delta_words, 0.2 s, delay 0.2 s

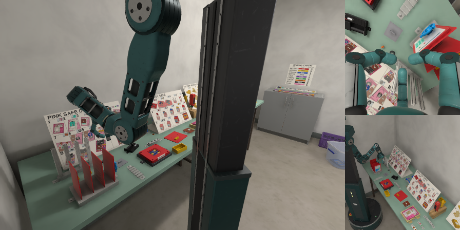R -309 372 673, 8 99 7, -51 10 -85, 25, tips 0 -21 137, 18 10 136, -18 10 136. Base. Camera 559, 0 35 94, 100 -1 0

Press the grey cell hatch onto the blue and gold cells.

R up 1 near 1 tipaway 0 open 1t500500500i500500500m500500500 B520499470
